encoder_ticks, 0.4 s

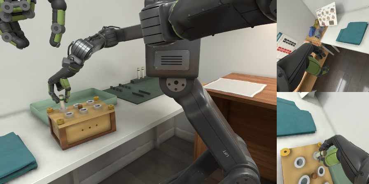R joints 81 4 -95 98 42 -88 92, 453 95 920, 2 -3 -100, 100 10 2, 18, tips 15 29 125, 24 61 125, 6 64 126, -10 43 56, -22 41 51. L joints 80 134 -45 129 107 -80 22, 204 480 1177, 1 0 -100, -94 -34 -1, 34, tips 15 -22 125, 24 -71 125, 6 -71 125, -10 -40 66, -21 -39 59. Torso joints 435. Base. Camera -26 768 1192, 22 -92 -31, -97 -22 -3
2965,2089,965,3163,2525,1050,3090,18,15,29,125,24,61,125,6,64,126,-10,43,56,-22,41,51,2963,3572,1541,3510,3262,1143,2300,34,15,-22,125,24,-71,125,6,-71,125,-10,-40,66,-21,-39,59,435,0,0,2048

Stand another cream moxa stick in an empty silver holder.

2973,2089,974,3167,2533,1042,3085,28,15,25,124,24,68,125,6,69,125,-10,41,63,-22,40,57,2963,3572,1541,3510,3262,1143,2300,34,16,-23,125,24,-72,125,6,-71,125,-10,-40,66,-21,-39,59,435,0,0,2048
